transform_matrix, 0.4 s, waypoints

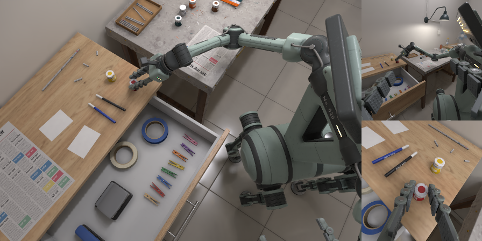R 688 -325 201, 73 -14 -67, -18 -98 0, 30. L 378 253 447, 8 -99 -7, -96 -10 25, 116. Camera 612 197 1065, -7 -36 -93, -98 19 0
right matrix: 0.654 -0.184 0.734 0.688 -0.122 -0.983 -0.137 -0.325 0.746 0.000 -0.666 0.201; gripper: 0.030
left matrix: 0.253 -0.964 0.080 0.378 -0.047 -0.095 -0.994 0.253 0.966 0.248 -0.070 0.447; gripper: 0.116

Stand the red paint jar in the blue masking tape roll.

right matrix: 0.654 -0.184 0.734 0.683 -0.123 -0.983 -0.137 -0.318 0.747 -0.001 -0.665 0.216; gripper: 0.024
left matrix: 0.253 -0.964 0.080 0.379 -0.047 -0.095 -0.994 0.253 0.966 0.248 -0.070 0.447
